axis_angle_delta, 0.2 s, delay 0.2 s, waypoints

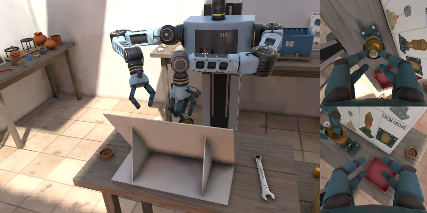R 450 -247 958, 47 33 -82, 58 -82 0, 36, tips 19 -26 131, 19 26 131, -19 26 131, -19 -26 131. L 470 -71 945, 0 0 -100, 89 -45 0, 24, tips 19 20 131, 19 -20 131, -19 -20 131, -19 20 131. Base. Camera 1336 197 1503, -80 -34 -50, -34 94 -9

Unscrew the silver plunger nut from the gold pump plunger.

right position: 0.0 0.1 0.0; rotation: 0.44 0.20 0.88 0.1; gripper: 3.5; index: 0.0 0.0 0.0; middle: 0.0 0.0 0.0; ring: 0.0 0.0 0.0
left position: -1.1 1.7 0.0; rotation: 0.00 0.00 -1.00 63.6; gripper: 2.4; thumb: 0.0 0.0 -0.1; index: 0.0 0.0 0.0; middle: 0.0 0.0 0.0; ring: 0.0 0.0 0.0
base: 0.0 0.1 0.0
